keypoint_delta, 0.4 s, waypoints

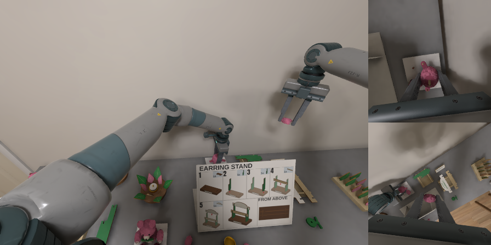R 444 357 494, 0 100 0, 80 0 -60, 38. L 199 697 556, 0 100 0, -7 0 100, 52. Base. Camera 744, 0 60 80, 100 0 0

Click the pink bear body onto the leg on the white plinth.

R500500500507500493492500505 L500518499501500491499500511 B500500500
